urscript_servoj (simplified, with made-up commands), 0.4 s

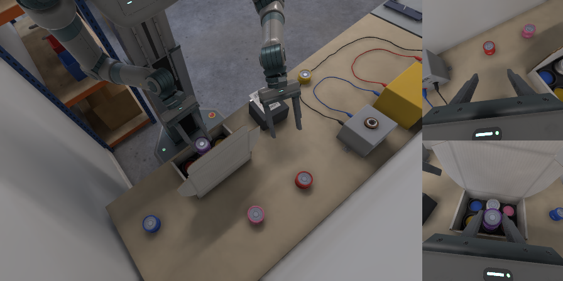R joints -26 1 -27 129 -27 -65 23, 387 -98 115, 67 1 -74, 1 -100 0, 56. L joints 8 31 -37 116 14 -66 25, 547 163 111, 57 -22 -79, -37 -93 -1, 85. Torso joints 916. Base. Camera 818 -243 908, -45 19 -87, 60 79 -14
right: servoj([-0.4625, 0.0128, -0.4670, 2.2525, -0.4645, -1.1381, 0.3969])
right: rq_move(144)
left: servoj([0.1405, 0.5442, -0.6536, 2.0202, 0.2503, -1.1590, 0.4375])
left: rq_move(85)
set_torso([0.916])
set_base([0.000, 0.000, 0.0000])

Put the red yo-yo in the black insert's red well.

right: servoj([-0.4638, 0.0134, -0.4671, 2.2539, -0.4647, -1.1372, 0.3972])
right: rq_move(156)
left: servoj([0.3938, 0.4263, -0.7095, 1.6678, 0.4077, -1.0728, 0.2747])
